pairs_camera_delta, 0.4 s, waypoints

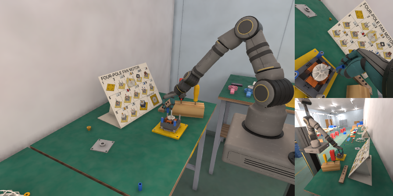R 112 61 1065, -2 91 40, -88 -21 43, 7, tips 13 29 104, 20 49 105, 5 48 105. Base. Camera 577, 1 -92 -40

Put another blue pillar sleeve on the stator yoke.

position x=+1 y=+2 z=+1 rotation rx=-0.1 ry=+0.0 rz=+0.0 grip=-7 thumb thumb_x=+0 thumb_y=+4 thumb_z=-1 index index_x=-1 index_y=-1 index_z=-1 middle middle_x=+0 middle_y=-2 middle_z=-2
